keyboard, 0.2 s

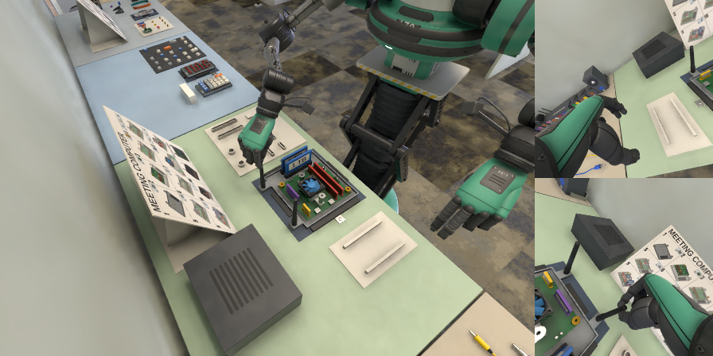R -48 579 504, -5 100 -3, -56 -5 -83, 0, tips 8 37 124, 18 54 125, 6 45 70, -10 41 62, -21 40 56. L 338 492 273, -1 100 0, 73 0 68, 68, tips 15 -5 125, 23 -88 126, 6 -89 126, -10 -40 66, -21 -39 59. Base. Camera 703, -4 79 61, 100 5 0

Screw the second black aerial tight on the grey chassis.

R> thumb -2 -14 3 index -2 13 4 L> x1
